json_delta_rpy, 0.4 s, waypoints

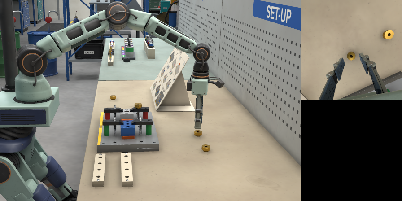R 671 29 65, 0 0 -100, -27 -96 0, 53. Base. Camera 347 -1526 630, 8 95 -29, 100 -8 1

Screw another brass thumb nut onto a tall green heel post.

{"arm": {"position": {"x": 1.3, "y": 3.3, "z": -36.6}, "rotation": {"roll": 0.0, "pitch": -0.1, "yaw": -0.1}}, "base": {"forward": 0.2, "left": 0.0, "turn_left": 0.0}}
